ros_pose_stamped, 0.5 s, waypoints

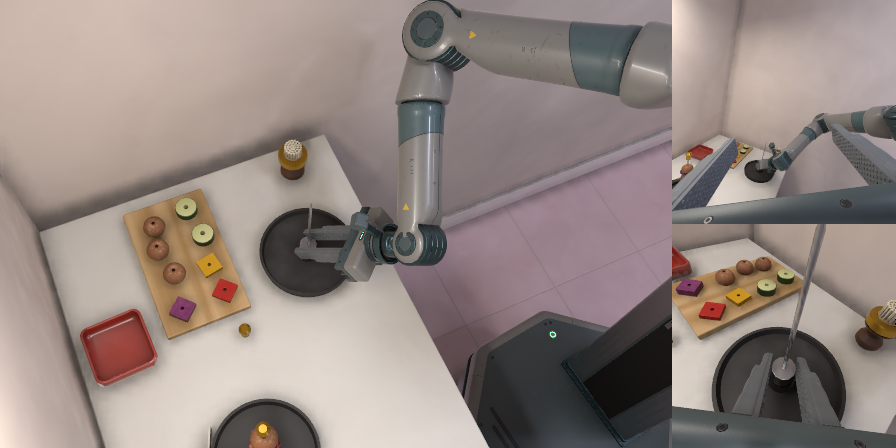R 539 -503 47, 45 -60 -66, -80 -60 1, 31. L 428 96 524, 12 -99 -7, -91 -14 38, 128. Camera 859 -3 1285, -28 -37 -89, -86 50 6
right_pose: {position: {x: 0.5387, y: -0.5028, z: 0.0475}, orientation: {x: 0.815, y: -0.406, z: 0.369, w: 0.187}}
right_gripper: {position: 0.0313}
left_pose: {position: {x: 0.4282, y: 0.0960, z: 0.5243}, orientation: {x: 0.632, y: -0.369, z: 0.414, w: 0.541}}
left_gripper: {position: 0.1280}

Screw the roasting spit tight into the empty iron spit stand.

right_pose: {position: {x: 0.5390, y: -0.5025, z: 0.0440}, orientation: {x: 0.800, y: -0.436, z: 0.362, w: 0.200}}
right_gripper: {position: 0.0003}
left_pose: {position: {x: 0.4282, y: 0.0948, z: 0.5250}, orientation: {x: 0.632, y: -0.369, z: 0.414, w: 0.541}}
